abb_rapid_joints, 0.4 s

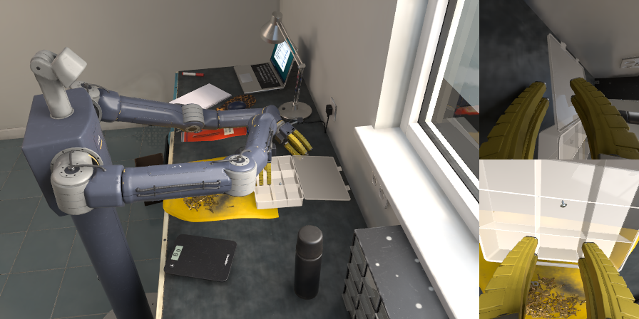R joints 83 8 -97 73 -124 97 -133, 646 29 921, 0 0 -100, -18 -98 0, 67. L joints 58 12 -28 29 -104 69 -22, 867 127 900, 44 -80 -42, 4 -45 89, 36. Camera 286 -1154 2006, 17 76 -63, 96 -26 -6
T_ROB_R: MoveAbsJ [83.2,8.0,-96.9,73.4,-123.6,96.7,-132.6], vmax, fine, tool0;
T_ROB_R: g_MoveTo 67.2;
T_ROB_L: MoveAbsJ [57.9,12.0,-28.4,29.4,-103.7,69.0,-21.5], vmax, fine, tool0;
T_ROB_L: g_MoveTo 36.4;

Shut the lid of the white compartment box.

T_ROB_R: MoveAbsJ [82.1,7.8,-97.2,72.7,-123.9,95.7,-132.5], vmax, fine, tool0;
T_ROB_R: g_MoveTo 66.2;
T_ROB_L: MoveAbsJ [57.9,11.4,-29.0,28.6,-103.0,71.8,-21.2], vmax, fine, tool0;
T_ROB_L: g_MoveTo 35.0;
